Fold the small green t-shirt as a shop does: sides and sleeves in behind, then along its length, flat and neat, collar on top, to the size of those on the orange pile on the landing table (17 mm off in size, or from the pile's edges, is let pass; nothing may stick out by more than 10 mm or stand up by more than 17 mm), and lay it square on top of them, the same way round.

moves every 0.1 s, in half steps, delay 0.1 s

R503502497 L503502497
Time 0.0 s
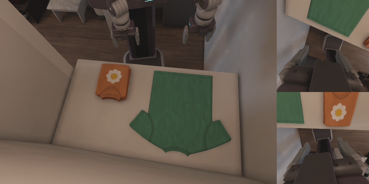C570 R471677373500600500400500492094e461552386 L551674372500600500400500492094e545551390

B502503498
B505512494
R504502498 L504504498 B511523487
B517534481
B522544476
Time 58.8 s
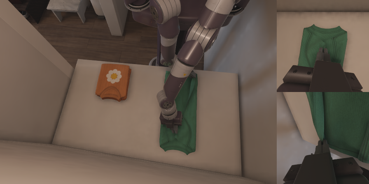C570 R559726350568573491428568510005e514616365 L527723273523586455406531512004e544626340

L493508502499500502500
hold
L499500502
hold
hold
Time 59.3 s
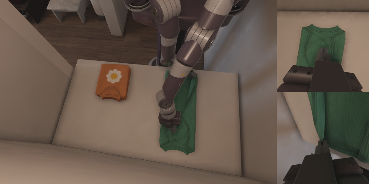C570 R559726349568573491428568510005e514616365 L526723274522586455406531512004e543627341

hold
R496500502500500500505e503496490 L502500501502502501505
R493498502500500500512e502494488 L502500501505502504512
R492498504e499494489 L502500501506502505500e502496494
R489498504500500500505 L500500503508502506508
R490496502 L500498503509502508500
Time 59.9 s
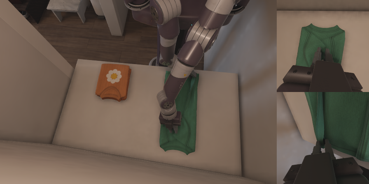C570 R558726350568573491428568510017e514615363 L526723274520588457405529514016e544626340

R492498501 L500498503511504509507
R493500502501500506500 L500498503511504509500
R492500504501500508500 L502498504509502508504
R489500504501500511500 L500498503508502506500
R487502503501500514500 L502498501506502505513
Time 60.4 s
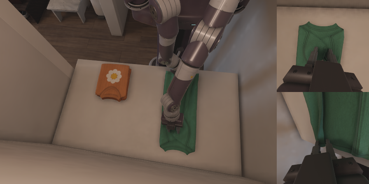C570 R556725350565575491426566510022e513613362 L526722274512593465404520519035e546622337

R486504504502498517500 L502502501506502505500
R485504503503498518500 L500504503506504505500
R485504503502500520500 L502508504509504505500
R483504502502500520500 L503508505512504507500
R482504503504500521500 L503508505514506509500
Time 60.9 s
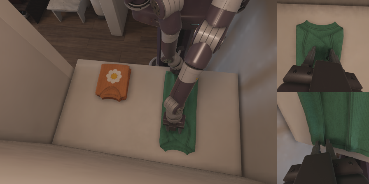C570 R552725351553584493416554511022e515608363 L526723274507595471404514522048e548620334

R485504503504500521500 L502508504511506509500
R483506504502500523500 L502508504511506509500
R483504502502500523500 L501506506511506509500
R480504502502500523500 L500506503509506508500
R480502502504500521500 L500506503508504506500
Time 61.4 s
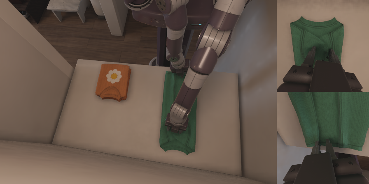C570 R547726351536593495407536512022e519604364 L527724275498598481404504529048e550619330

R478502505503500518500 L495504503
R476500504502500517500 L489502507
R477492502 L484502507
R479484501500500500500 L481502508
R482480500499500494500 L480502509
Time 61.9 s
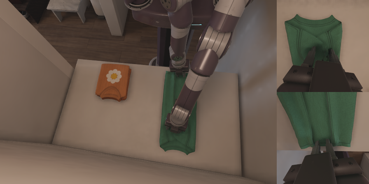C570 R540725351521598497403522512022e520600363 L525725276495599485405500530048e550621329

R484480500 L478502511
R487486500498496499500 L477502509
R487494503499490502500 L476500511
R485496503497484503500 L474500513
R482494503495480503500 L473502511
